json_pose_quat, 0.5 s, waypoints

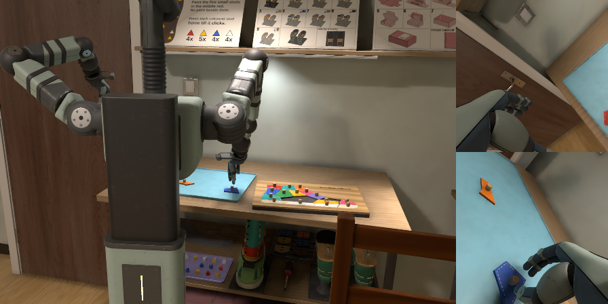R 427 -209 832, -1 0 -100, 98 21 -1, 23, tips 12 22 104, 20 57 105, 6 57 105, -9 34 55. L 440 301 1116, 0 0 -100, -100 0 0, 81, tips 13 10 103, 18 -89 104, 3 -89 105, -11 -90 102. Base. Camera -1097 -281 1364, 96 6 -26, 6 -100 2
{"right": {"position": [0.427, -0.209, 0.832], "rotation": [0.003, -0.628, -0.778, 0.004], "gripper": 0.023, "thumb": [0.012, 0.022, 0.104], "index": [0.020, 0.057, 0.105], "middle": [0.006, 0.057, 0.105], "ring": [-0.009, 0.034, 0.055]}, "left": {"position": [0.440, 0.301, 1.116], "rotation": [0.000, 0.707, -0.707, -0.001], "gripper": 0.081, "thumb": [0.013, 0.010, 0.103], "index": [0.018, -0.089, 0.104], "middle": [0.003, -0.089, 0.105], "ring": [-0.011, -0.090, 0.102]}, "base": [0.000, 0.000, 0.000]}

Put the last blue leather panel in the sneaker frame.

{"right": {"position": [0.429, -0.208, 0.803], "rotation": [0.003, -0.628, -0.778, 0.003], "thumb": [0.012, 0.021, 0.104], "middle": [0.006, 0.057, 0.106], "ring": [-0.009, 0.034, 0.056]}, "left": {"position": [0.440, 0.300, 1.116]}}
